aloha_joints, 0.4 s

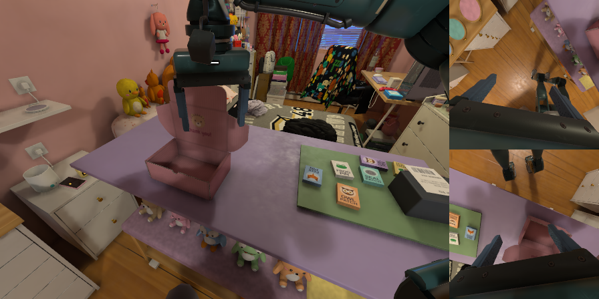R joints 126 23 -96 90 -57 98 -110, 414 -60 291, 1 0 -100, 3 100 0, 95. L joints -13 125 29 91 125 -101 17, 391 408 311, 0 0 -100, 0 -100 0, 110. Torso joints 400. Base. Head -12 36. Camera 115 -18 443, 79 -17 -59, -21 -98 0
[-0.220, 2.173, 0.512, 1.589, 2.174, -1.765, 0.303, 1.00, 2.205, 0.393, -1.678, 1.578, -0.993, 1.704, -1.920, 0.87, 0.400, 0.000, 0.000, 0.000, -0.209, 0.629]

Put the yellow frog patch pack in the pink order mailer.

[-0.221, 2.173, 0.512, 1.589, 2.173, -1.765, 0.304, 1.00, 2.216, 0.714, -1.761, 1.797, -1.083, 1.697, -1.916, 0.62, 0.400, 0.000, 0.000, 0.000, -0.208, 0.629]
